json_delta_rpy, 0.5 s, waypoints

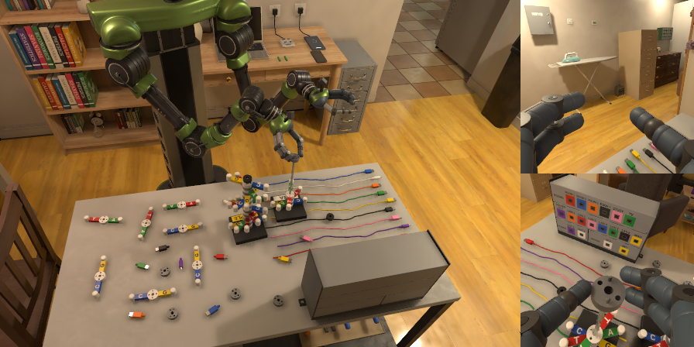R 647 138 1050, 86 -4 -50, 8 -97 22, 28, tips 0 -23 146, 12 21 146, -12 23 147. L 571 438 1099, 81 58 -2, 58 -81 -14, 43, tips 0 31 145, 12 -30 146, -12 -30 146. Base. Camera 1310 -426 1837, -59 38 -72, 52 85 2

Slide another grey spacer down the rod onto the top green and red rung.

{"right": {"position": {"x": -0.4, "y": -0.7, "z": -117.0}, "grip": 0.20, "thumb": {"thumb_x": 0.0, "thumb_y": 2.0, "thumb_z": -0.5}, "index": {"index_x": 0.0, "index_y": -0.1, "index_z": -0.1}, "middle": {"middle_x": 0.0, "middle_y": -3.4, "middle_z": -0.7}}, "left": {"position": {"x": -0.1, "y": 0.0, "z": 0.1}, "grip": 0.35, "thumb": {"thumb_x": 0.0, "thumb_y": 0.3, "thumb_z": 0.0}, "index": {"index_x": 0.0, "index_y": 0.4, "index_z": -0.1}, "middle": {"middle_x": 0.0, "middle_y": 0.7, "middle_z": -0.1}}, "base": {"forward": 0.1, "left": 0.1, "turn_left": 0.0}}
